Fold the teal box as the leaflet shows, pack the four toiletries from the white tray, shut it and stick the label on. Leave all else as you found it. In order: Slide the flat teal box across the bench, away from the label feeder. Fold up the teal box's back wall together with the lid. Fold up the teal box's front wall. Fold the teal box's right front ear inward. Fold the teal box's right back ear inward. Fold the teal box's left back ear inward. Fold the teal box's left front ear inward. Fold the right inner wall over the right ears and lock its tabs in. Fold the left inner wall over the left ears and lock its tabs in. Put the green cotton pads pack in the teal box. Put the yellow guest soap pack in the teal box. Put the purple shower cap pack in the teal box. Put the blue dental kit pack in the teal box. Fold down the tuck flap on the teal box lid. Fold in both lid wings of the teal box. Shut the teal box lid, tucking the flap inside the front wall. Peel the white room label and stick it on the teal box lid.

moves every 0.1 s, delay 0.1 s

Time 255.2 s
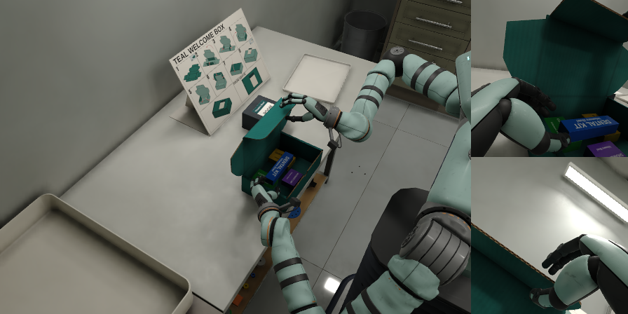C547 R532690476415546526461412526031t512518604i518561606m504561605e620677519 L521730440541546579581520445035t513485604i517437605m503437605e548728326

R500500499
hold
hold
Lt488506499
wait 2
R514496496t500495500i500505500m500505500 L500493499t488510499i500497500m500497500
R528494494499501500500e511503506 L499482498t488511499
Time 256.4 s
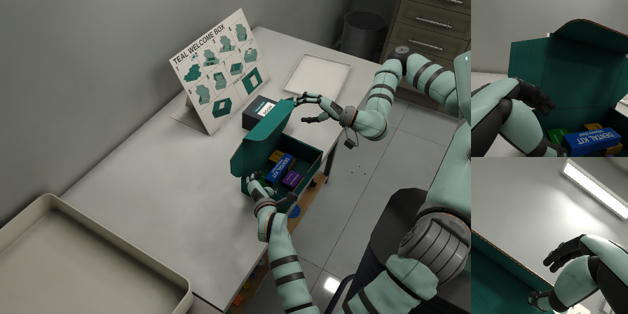C547 R545689475417551524457415531040t512513604i518566606m504566605e627678523 L517721437541548578582517446047t503494604i517434605m503434605e543723324

R517507513488500488500 L465474479494495496500
R515508511488500488500e524502507 L465473483494495496500t502497500
R513506507489500489500e523550500 L471474493495496497500
R513505510490500491500e524578491 L478476502496497498500t501499500
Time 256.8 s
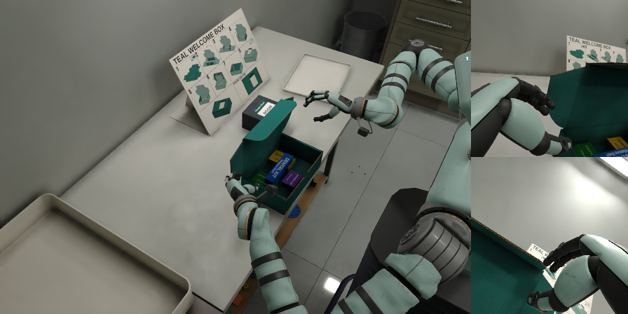C547 R553693480428568514443431544040t512513604i518566606m504566605e638676527 L502710428538552576587507451042t512489604i517434605m503434605e535708319

R513506517490501492500e524559490 L480478509496497498500
R512506518489500492500e524521498 L481478515496497498500
R511506518487500492500 L486484519497498499500
R509506520485500493500 L498498521
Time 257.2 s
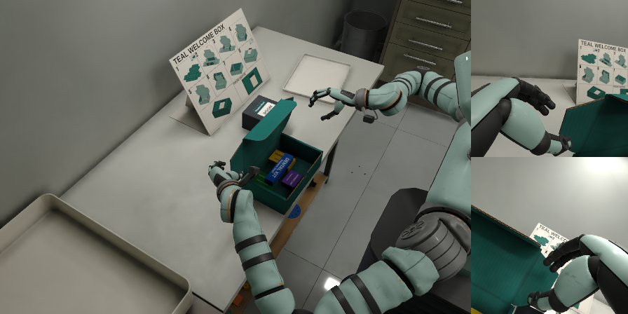C547 R558696485439579501434448554040t512513604i518566606m504566605e648698525 L492700432537556574589501454041t512488604i517434605m503434605e528700325

R506505522484499494500 L506507518500499500500
R503503524484498496500 L506505509
R501502525484498497500
R499502526484499498500
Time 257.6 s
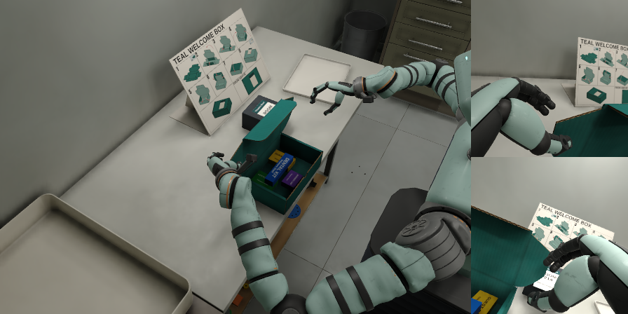C547 R561699494447582481429468563040t512513604i518566606m504566605e661692527 L491701439537556574590500455041t512488604i517434605m503434605e526701331

R497502526484499499500
R495502527483499500500
R492500526483499501500
R488497525484499503500
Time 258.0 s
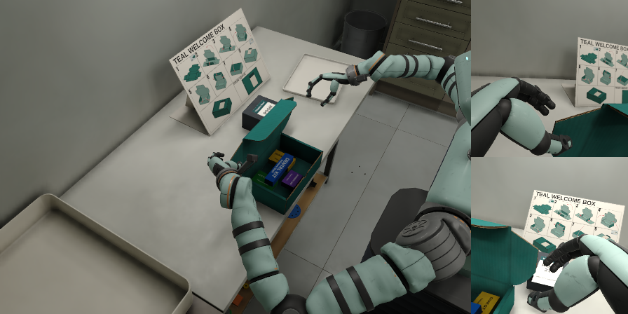C547 R559700505449576459427487567040t512513604i518566606m504566605e668690527 L492701439537556574590500456041t512488604i517434605m503434605e526701331

R482495521485499505500
R476495515486500506500
R473499506489500505500
R477507494494500503500
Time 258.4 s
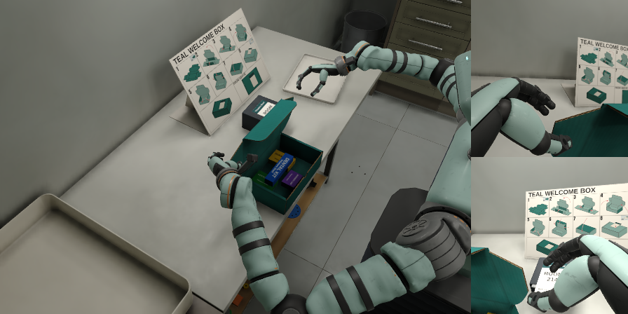C547 R551699514446561442426499567040t512513604i518566606m504566605e664693527 L492701439537556574590500456041t512488604i517434605m503434605e526701331

R485510488
R494505491
hold
hold
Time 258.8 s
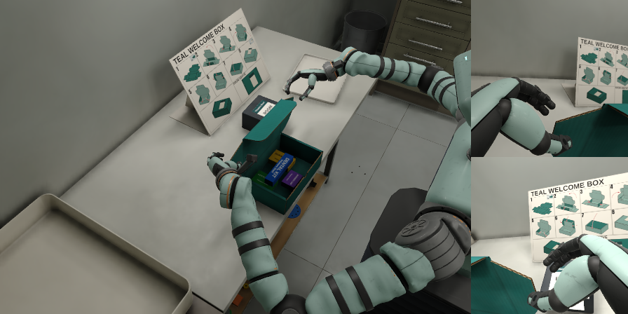C547 R543702511445556439426500567040t512513604i518566606m504566605e657698525 L491701439537556574590500456041t512488604i517434605m503434605e526701331

L501499500
hold
hold
L500499499
hold
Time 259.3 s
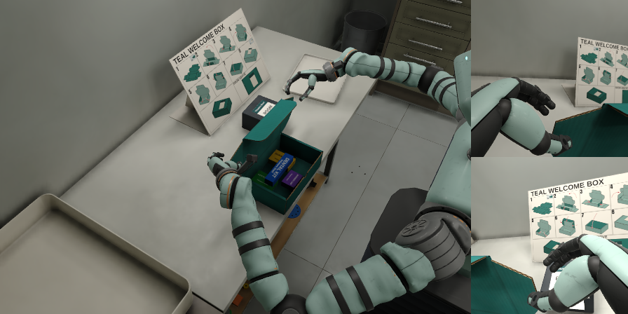C547 R543702511444556439426500567040t512513604i518566606m504566605e657698525 L491701439537556574590500456041t512488604i517434605m503434605e526701331

hold
R498501496t501503500i500498500m500499500 L503502502t500498500i500501500m500501500
R496503492t501506500i500495500m500495500 L505505506t500495500i500505500m500505500
R496504491500501500500i500494500 L506507507500501500500
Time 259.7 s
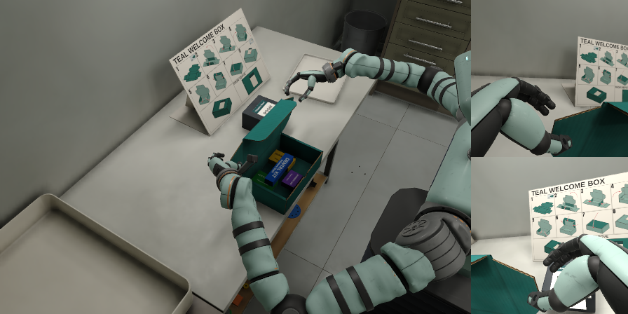C547 R542702510444556439426500567039t512514604i518565606m504566605e656698525 L492703440537556574590500456040t513487604i517435605m503434605e526701332

R496504491t500505500i500494500m500495500 L506506507t500495500i500505500m500505500
R496504491t500504500i500494500m500495500 L504503504t500496500i500505500m500505500
R496503492i500494500m500495500 Lt500496500i500504500m500505500
R498501495t500503500i500494500m500495500 Lt500496500i500505500m500505500
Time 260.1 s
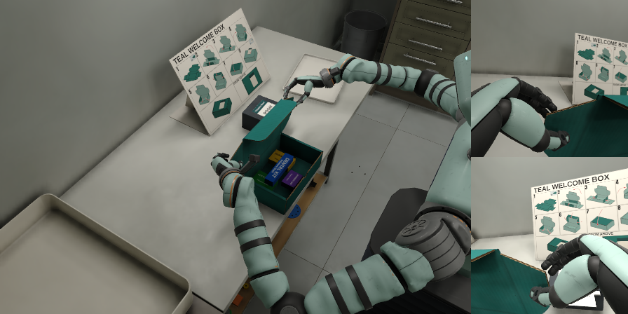C547 R540705507444556439427500568026t513520604i518558606m504559605e654701524 L493705442537556574589500455028t513481605i517441605m503441605e526703334

Rt500504500i500494500m500495500 Lt500496500i500504500m500505500
R501499499t500504500i500494500m500495500 Lt500496500i500505500m500505500
Rt500504500i500494500m500495500 Lt500495500i500505500m500505500
Rt500504500i500494500m500495500 Li500505500m500505500
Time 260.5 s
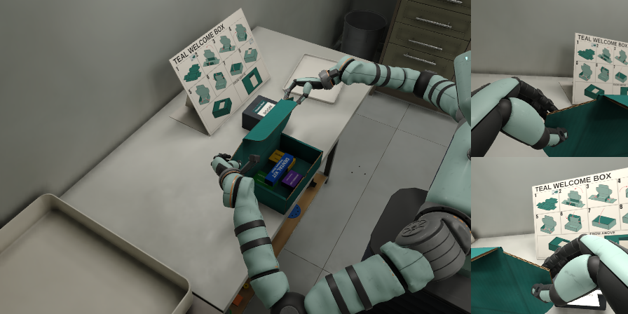C547 R540705506444556439427500568015t513524604i518551606m504553605e653701524 L493705442537556574589500455018t513477605i517447605m503447605e526703334

Rt500504500i500493500m500495500 Lt500495500i500505500m500505500
Rt500504500i500494499m500495500 Lt500495500i500505500m500505500
Rt500505500i500495499m500495500 Lt500495500i500505500m500505500
Rt499505500m500495500 Lt500495500i500505500m500505500
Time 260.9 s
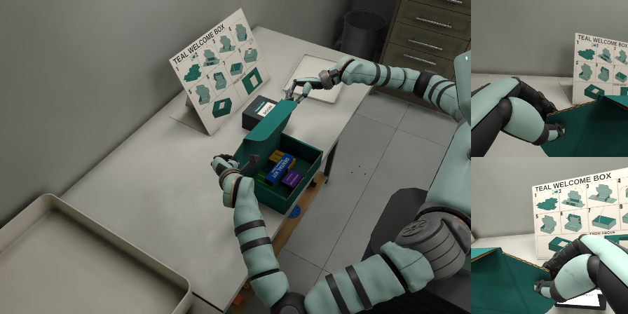C547 R540705506444556439427500568004t513529605i518543606m504547605e653701524 L493705442537556574589500455006t513472605i517453605m503453605e526703334

Rt500501500m499500500 Lt500495500i500505500m500505500
Rt500507498i499494498m500499499 Lt500498500i500503500m500501500
Rt501513494i498489495m500497497 Lt501492497i500505498m501502498
R501499499500501500500t502518492i498487494m500495497 L502499499500499500500t501485494i499508496m501504497
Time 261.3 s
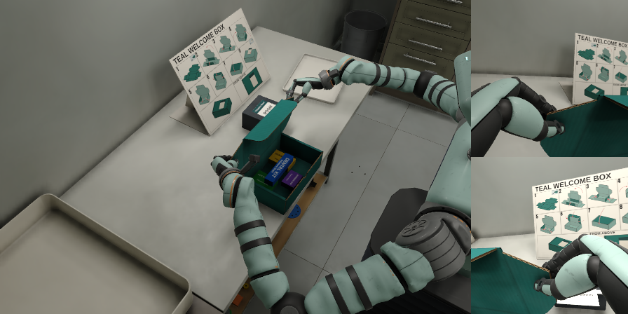C547 R540705506444556439427500568000t513531605i518543606m503544605e653701524 L493705442537556574589500455001t513469605i517456606m503456606e526703334

R503499498500508501500i499487494 L505499498501493499500t502481491i499511494m501506496
R505499496499514501500i499486494 L507499496501486499500t502482492e506511497
R505499495499517502500m501496499 L509499495501483500500i499512495m500508497e508515499
R505499495499518502500m501495498 L509499496502482500500e508517502
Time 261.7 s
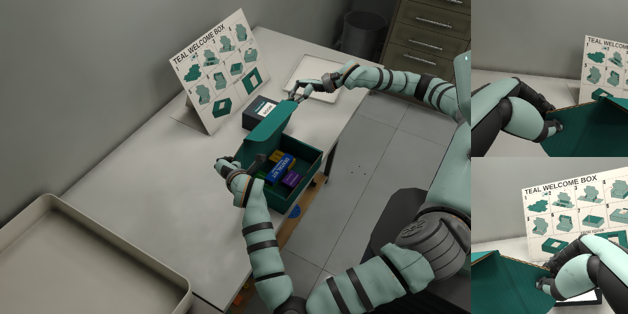C547 R540705505435555447437500578000t513532604i518542605m503544604e654704523 L495705441527555579595500468000t513467604i517457605m504455605e527705332

R505499493499518502500 L509499497503482499500t502483493m500508496
R504499492498517503500 L510500498504483499500
R504499491498517504500 L511500499504483500500
R504499489499517505500 L513500500505483500500
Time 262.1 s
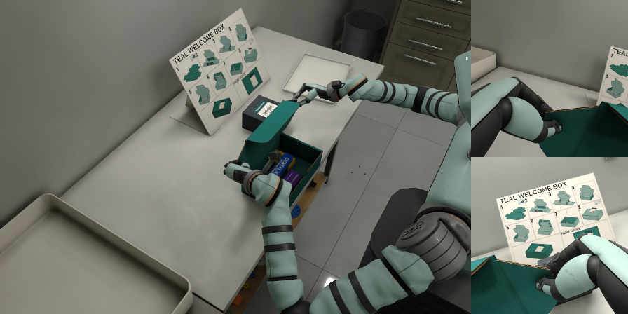C547 R542705503421551466460500592000t512532604i518541605m504544605e651713518 L498705440505551586600500494000t511467604i514457605m503455605e531713334

R504499486499517505500 L515500501505483500500
R505500483499517505500 L517500502505483500500
R505501481499516506500e480532464 L519501503506483500500
R505501479499516507500e480534456 L521503503507484501500e527531531
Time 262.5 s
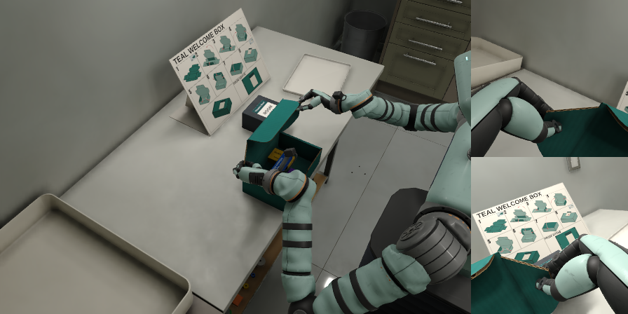C547 R544705499411544487485500599000t513532604i518542605m504543604e645724508 L503705439481544588598501521000t511467604i514457605m503455605e538725342

R504503477500515507500e483532452 L523504504507485502500e535532532
R504505475500514508500e488527452 L524506505507486502500e540530531
R504507476500512508500t502518493m500499500e494522456 L524508506508488503500t504483493i502513494e540525524
R504509477501510508500e500518462 L523511505508490503500e539521516
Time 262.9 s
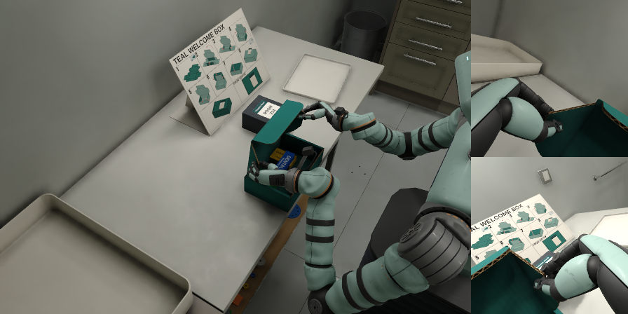C547 R547707491406533508509500600000t514531604i518542605m504541603e639738489 L511706440460533585590500543000t512467604i514457605m504456604e552738355

R504512479502507508500e506513475 L521513503506491503500e537517510
R506514481502504507500 L520514501505491503500i497510495m500505498e530513504
R508517484501501506500e518508489 L518516499505491503500e524509500
R509519487501499506500e524509489 L516518498504491503500
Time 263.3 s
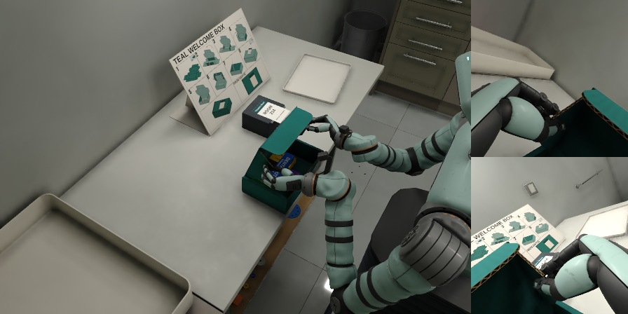C547 R550712484404522520520500598000t514531604i519543606m504543604e642744477 L519711439445523580582500557000t515468604i520457605m504457604e567746359

R509520490501498505500e525508489 L513520496503491502500
R508521493501498503500e525507489 L510521496502490501500
R506522494500498501500e522506488 L508522496500490500500
R505520495500498500500m500496497e519505488 L507521497499491499500e524504507
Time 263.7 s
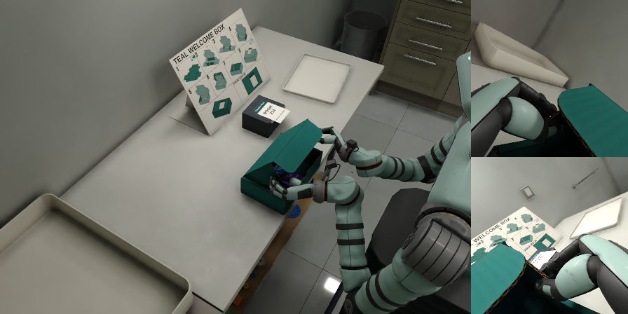C547 R555720481403513520521500598000t512531604i519542606m504543605e652748471 L523719436431516571572500570000t514468604i518457605m503457605e577748358

R503513496 L505514500498495499500e519503506
hold
L500503502499500499500
L500502502
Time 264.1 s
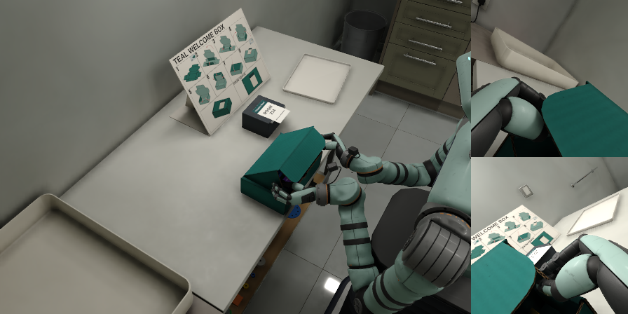C547 R556724480403512520520500598000t512531604i519542606m503543604e657749468 L525723435426516565566500575000t514467604i518457605m503456605e584750360

Rt505519493i497485493m500497499
Rt504514495i498489495
R500499499t501505499i499496499m500499500
R500498500t499500500i500501500m500501500
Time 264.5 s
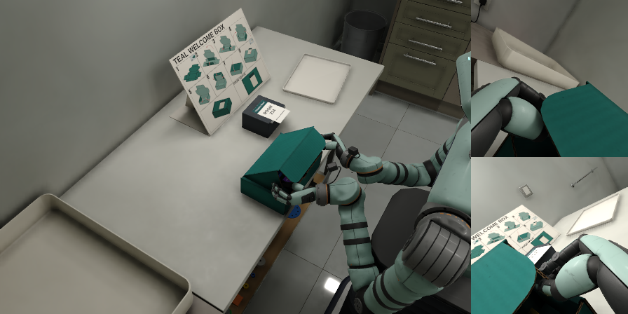C547 R556724481403513520520500598000t512530604i520542605m503543604e657749468 L525723435426516565566500575000t514467604i518457605m503456605e584750360

R500497499t499499500m500502500
R502498498t500499500i500502501m500502500
R510499494499498499500t501499499i500503501m500503500e512502492 Lt500482493m501507496
R519499489500497500500t501496499i499508500m500506500e522503486
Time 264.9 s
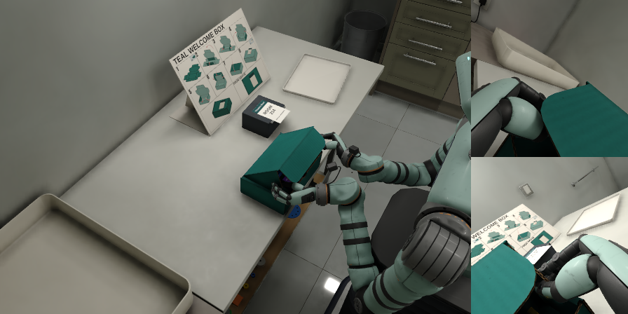C547 R557724480403514519519500598004t511527605i520543606m503545604e658749468 L525723435426516565566500575000t514467604i518457605m503456605e584750360

R524499487500497500500t501489499i500518498m500512500
R525499487500497500500t501491500i499516498m500511501e526501488
R524499487t501496500i499509499e527499484
R522499488500498500500t500501501e526498484
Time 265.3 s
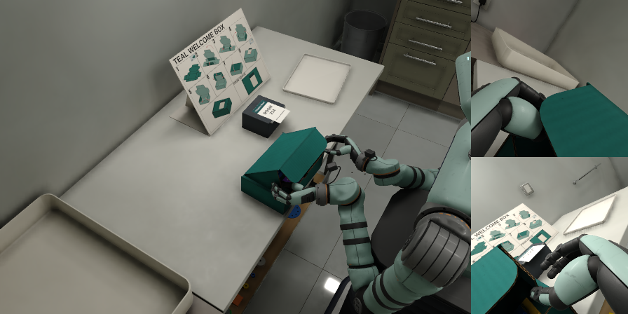C547 R567724475402514515515501599026t512519604i519559605m503556605e668750462 L525723435426516565566500575000t513467604i518457605m504456605e584750360

R513499492e516498490
hold
R500499500t500501500i500499501
hold
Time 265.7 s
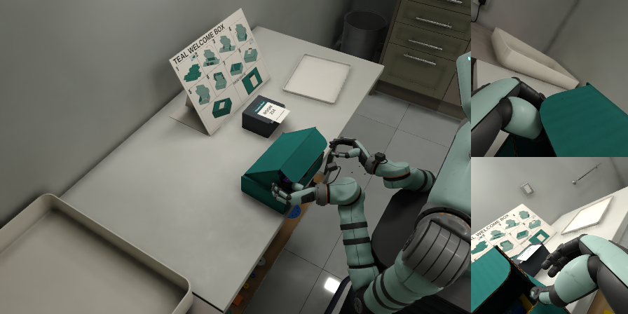C547 R571724472402514513513501599025t512520605i518559605m503558605e676749458 L525724435426516565566500575000t513467604i518457605m504456605e584750360

hold
hold
R509497521501496504500t500495500i500505500m500505500e520495510
R515493540502492506500t500490500i500510500m500511500e534489526
R505485541501489500500t500486500i500514500m500514500e515489542
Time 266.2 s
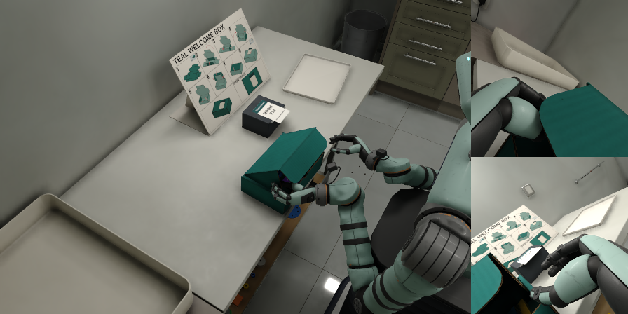C547 R574723478401511509509500600029t512518605i518561606m503560605e679748460 L525724435426517565566500575000t513467604i518457605m504456605e584750360

R488478533501489491500e486491550
R478475527501489487500e470489552
R476475523501489486500e465485551 Lt502482492m500508495
R477477518501489486500e465481548
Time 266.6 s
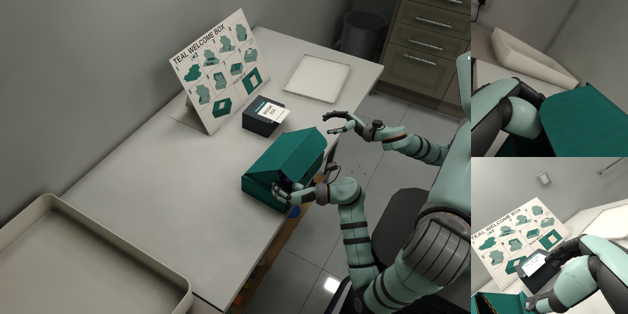C547 R568715492403523492492499600053t512507605i518573606m503572605e677743481 L525724435426517565566500575000t513467604i518457605m504456605e584750360

R479478513501488486500
R482479505502488486500
R485481497503488486500
R488483489503488487500
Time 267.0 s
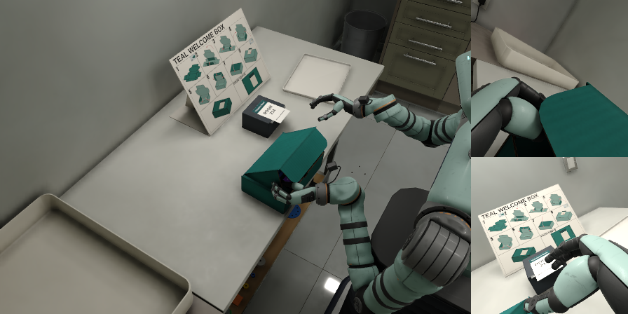C547 R559707497413543477474499597054t512506605i518573606m503572605e662734500 L525724435426517565566500575000t513467604i518457605m504456605e584750360

R490485484503488487500
R491486481503487487500
R491486478503487487500
R491486477503488487500
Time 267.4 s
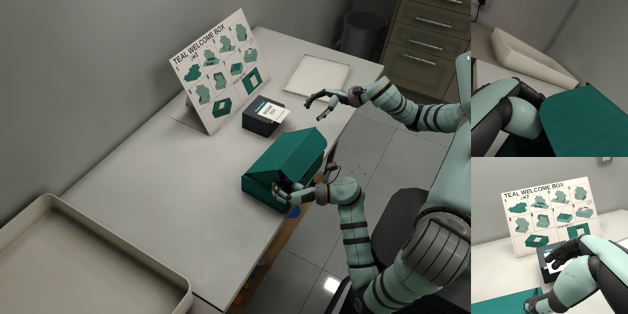C547 R555701490429560464456501590054t512506605i518573606m503572605e649725509 L525724435426517565566500575000t513467604i518457605m504456605e584750360

R491486477504487487500
R491487476504487487500
R491489476505488488500
R489492476506489488500
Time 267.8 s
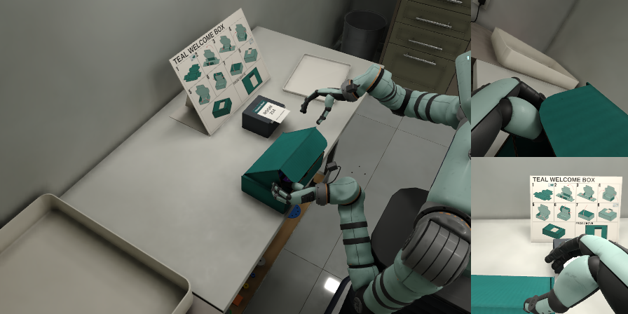C547 R552696479449575458441506581054t512506605i518573606m503572605e634712514 L525724435426517565566500575000t513467604i518457605m504456605e584750360

R488495475508490488500
R488499475510491490500
R487503475511492491500
R487506475512493492500
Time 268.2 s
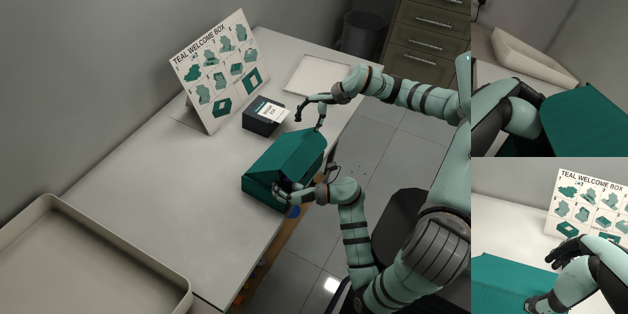C547 R547696469469588463431506572054t512506605i518573606m503572605e621699514 L525724435426517565566500575000t513467604i518457605m504456605e584750360

R487507476512493493500
R487507476512494493500e473489482
R487508476512494493500
R487508476512494493500
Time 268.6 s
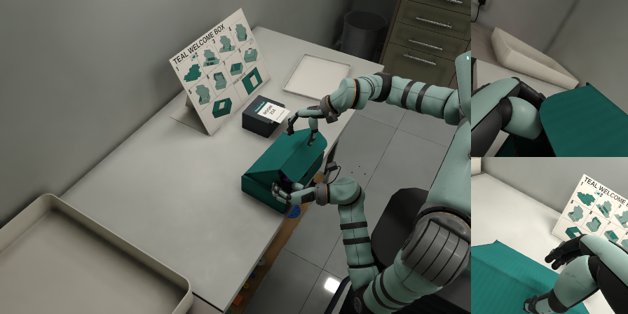C547 R541700459483596478425502566054t512506605i518573606m503572605e609692508 L525724435426517565566500575000t513467604i518457605m504456605e584750360

R488509477512494493500
R491514482508495495500
R494517488504498498500e493514486 Lt502482492i499509496m500508495
R497511494
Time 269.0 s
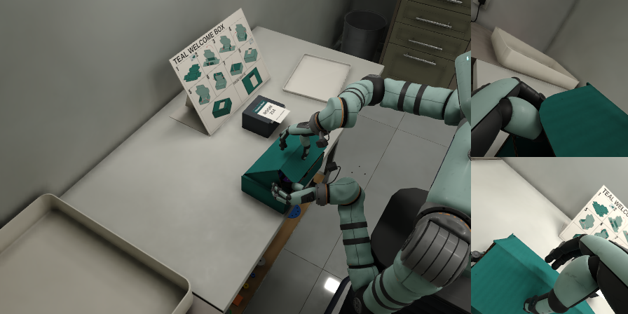C547 R537707451493599492420499560054t512506605i518573606m503572605e599688499 L525724435426517565566500575000t513467604i518457605m504457605e584750360

R500503498
R501499500500499500500
R501499500
hold
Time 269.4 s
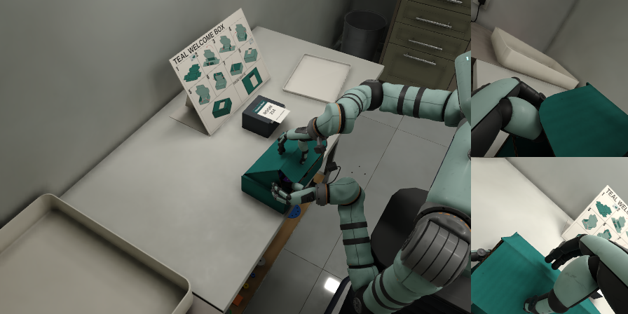C547 R536709450493599492419499559054t512506605i518573606m503572605e599691497 L525724435426517565566500575000t513468604i518457605m503457605e584750360

Lt502486495i499506498m501506497
L501498500t500495498i500502499m500502499
L501497500t500501500i500499500m500499500
L501497500t500501500i500499500m500499500
L502498499500502500500t500501500i500498500m500498500
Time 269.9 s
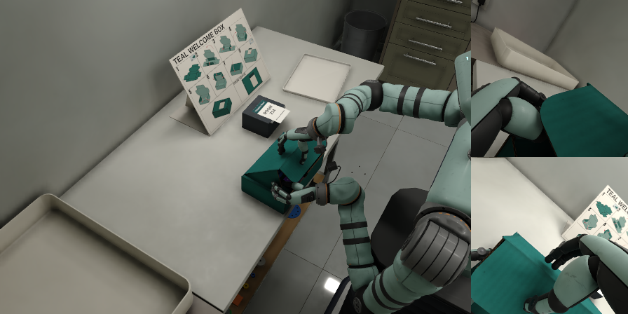C547 R536709450493599492419499559054t512506605i518573606m503572605e599691497 L525723435426517565566500575000t513468604i519457605m502456605e584750360

L508499492500507500500t500502500i500498500m500498500
L515499483501513501500t500506500i500493500m500493500
L518499479501516501500t500511500i500487500m500488500
Rt500500499 L518500480501517501500t500510500m501489500e500495451
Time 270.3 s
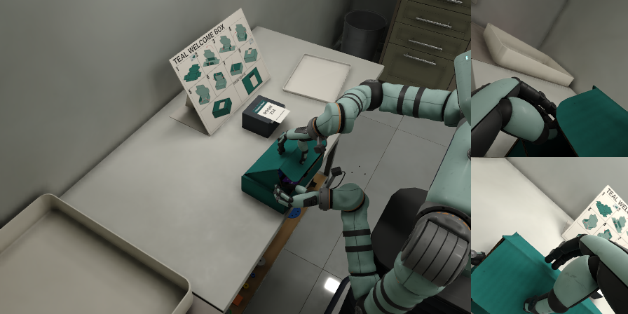C547 R536709450493599492419499559054t513506605i518573606m503572605e599691497 L528723432434516573574500567006t513472605i519453605m502453605e583750351

L518500481502517501500t500506500i499492500e505492451
L517499482501515501500t500502500e505489455
L511498489500509501500e502492472
Lm500499500e500498491
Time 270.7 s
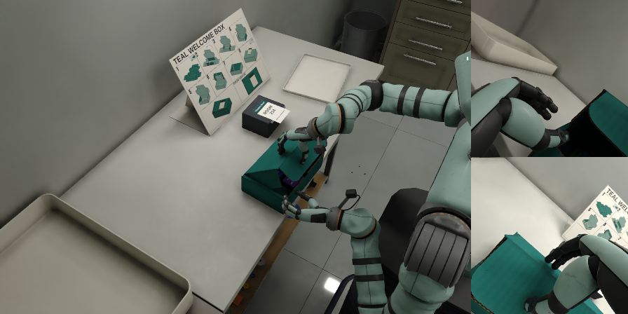C547 R536709450493599492419499559054t512506604i518573606m503572605e599691497 L536723424454515587588500547026t513481605i518442605m503442605e585747330

L501499501500501500500
L501499501
Rt501499501
hold
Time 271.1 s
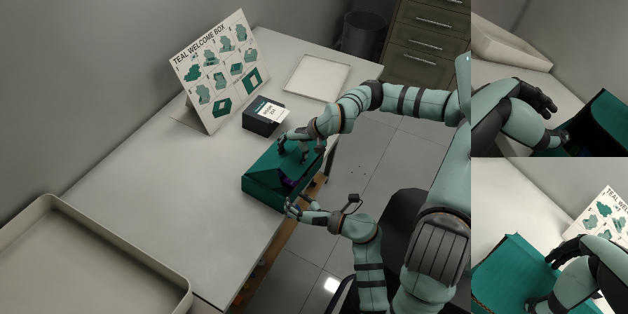C547 R536709450493599492419499559054t513506604i518573606m503572605e599691497 L537723423457515589590500544027t513481605i518441605m503441605e585746328

hold
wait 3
L497499498500507502500t500501500i500498500m500498500e491493486
Rt500501500 L492500496500515503500e482485471
L490501495500517504500e479480467
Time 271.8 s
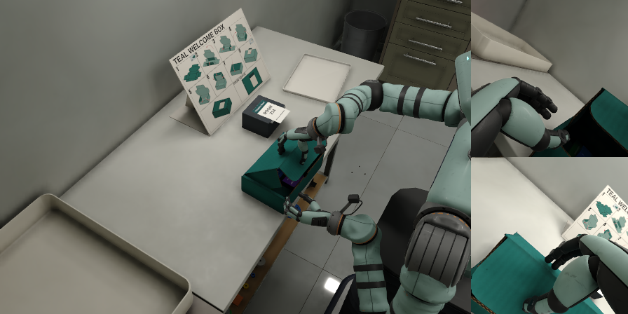C547 R536709450493599492419499559055t513505605i518573606m503572605e599691497 L537723423460514591592501540027t513481605i518441605m503441605e583745325

L490501495500517504500e479478470
L490500496500518504500e480477473
L490500497500518504500e481478477
L491500498500517504500e482479482
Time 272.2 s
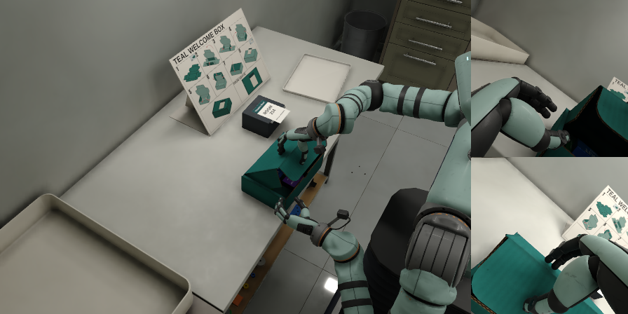C547 R536709450493599492419499559054t513506605i518573606m503572605e599691497 L533724421485513598599507514030t513482605i518439605m503439605e575735311

L491501499500517503500e482481486
L491500501500517503500e482484492
L492500504500517504500e480486497
Rt500500499 L493500507500517504500e477487502
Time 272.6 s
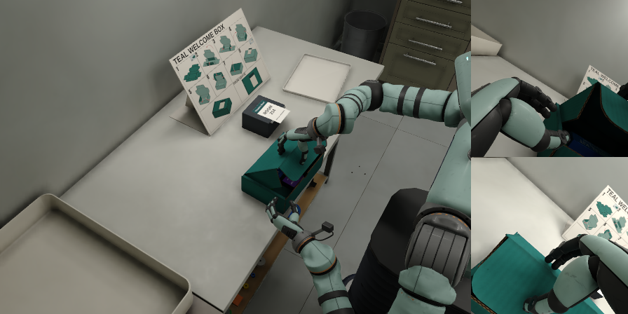C547 R536709450493599492419499559054t513506605i518573606m503572605e599691497 L529725421510513599599512488030t513482605i518439605m503439605e567727305

L494500510499518504500e473488506
L494500514499518504500e470488511
L494499517500517504500e468487516
R502498500 L495500518500517504500
